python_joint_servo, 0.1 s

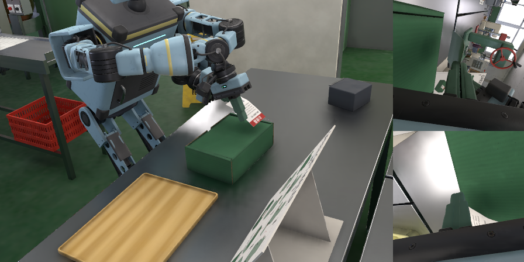R joints 129 24 -96 74 81 -74 -41, 689 -142 159, 40 3 -92, -92 -5 -40, 0. L joints 118 -2 -99 92 17 -94 10, 609 -82 171, 95 5 -31, 31 1 95, 0. Torso joints 367. Base. Camera 1312 -1028 710, -59 65 -48, 76 64 -8
right.servo_j([2.253, 0.423, -1.675, 1.293, 1.420, -1.290, -0.719])
right.gripper.move(0.000)
left.servo_j([2.062, -0.031, -1.721, 1.605, 0.294, -1.642, 0.177])
left.gripper.move(0.000)
torso.move(0.367)
base.move(0.000, 0.000, 0.000)

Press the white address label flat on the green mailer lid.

right.servo_j([2.244, 0.388, -1.674, 1.226, 1.415, -1.270, -0.756])
left.servo_j([2.047, -0.204, -1.711, 1.417, 0.304, -1.648, 0.168])
